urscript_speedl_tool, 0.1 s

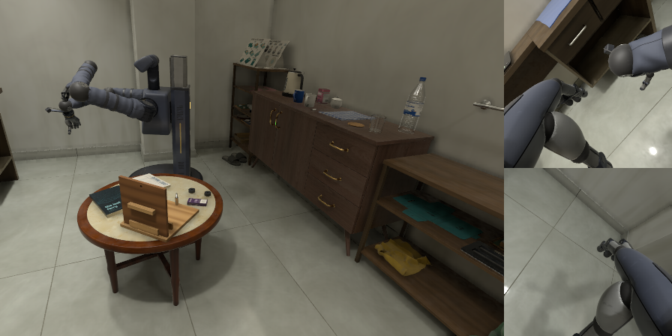R -1184 653 1826, 5 100 -5, -39 6 92, 96, tips 15 -36 106, 21 130 107, 4 130 108, -13 131 105, -30 123 86. L -1011 389 1660, 0 100 0, 99 0 15, 96, tips 15 12 123, 21 -106 124, 4 -106 125, -13 -107 122, -28 -104 102. Base. Camera 1199, 4 41 91, 100 -9 0

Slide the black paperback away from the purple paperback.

speedl(in_tool([0.000, 0.000, 0.000, 0.00, 0.00, 0.00]), a=5) # right
rq_move(0) # right
set_thumb([0.000, 0.000, 0.000]) # right
set_index([0.000, 0.000, 0.000]) # right
set_middle([0.000, 0.000, 0.000]) # right
set_ring([0.000, 0.000, 0.000]) # right
set_little([0.000, 0.000, 0.000]) # right
speedl(in_tool([0.000, 0.000, 0.000, 0.00, 0.00, 0.00]), a=5) # left
rq_move(0) # left
set_thumb([0.000, 0.000, 0.000]) # left
set_index([0.000, 0.000, 0.000]) # left
set_middle([0.000, 0.000, 0.000]) # left
set_ring([0.000, 0.000, 0.000]) # left
set_little([0.000, 0.000, 0.000]) # left
set_base([0.297, 0.006, 0.44])
